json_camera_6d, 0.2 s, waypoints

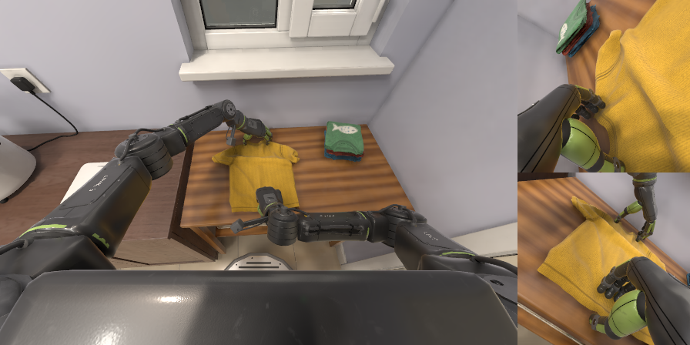R 9 117 613, -8 45 89, -14 -89 44, 31, tips 15 23 125, 21 69 126, 4 69 125, -12 68 122, -28 70 109. L -10 -130 773, 1 34 94, -100 6 -1, 82, tips 14 2 125, 21 -94 126, 4 -95 125, -13 -90 122, -28 -91 108. Base. Head 0 57. Camera 597, 0 -54 -84
{"right": {"position": [0.009, 0.117, 0.613], "rotation": [-0.987, 0.095, -0.132, -0.144, -0.888, 0.436], "gripper": 0.031, "thumb": [0.015, 0.023, 0.125], "index": [0.021, 0.069, 0.126], "middle": [0.004, 0.069, 0.125], "ring": [-0.012, 0.068, 0.122], "little": [-0.028, 0.070, 0.109]}, "left": {"position": [-0.010, -0.130, 0.773], "rotation": [0.063, 0.937, -0.343, -0.998, 0.063, -0.012], "gripper": 0.082, "thumb": [0.014, 0.002, 0.125], "index": [0.021, -0.094, 0.126], "middle": [0.004, -0.095, 0.125], "ring": [-0.013, -0.090, 0.122], "little": [-0.028, -0.091, 0.108]}, "base": [0.000, 0.000, 0.000], "head": [0.001, 1.002]}

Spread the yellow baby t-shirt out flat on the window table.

{"right": {"position": [0.010, 0.118, 0.617], "rotation": [-0.987, 0.101, -0.124, -0.145, -0.891, 0.430], "gripper": 0.011, "thumb": [0.016, 0.040, 0.121], "index": [0.021, 0.062, 0.124], "middle": [0.004, 0.065, 0.124], "ring": [-0.012, 0.064, 0.122], "little": [-0.027, 0.065, 0.109]}, "left": {"position": [-0.009, -0.130, 0.774], "rotation": [0.064, 0.936, -0.345, -0.998, 0.064, -0.011], "gripper": 0.081, "thumb": [0.015, 0.003, 0.125], "index": [0.021, -0.094, 0.126], "middle": [0.004, -0.095, 0.125], "ring": [-0.013, -0.090, 0.122], "little": [-0.028, -0.091, 0.108]}, "base": [0.000, 0.000, 0.000], "head": [0.001, 1.001]}
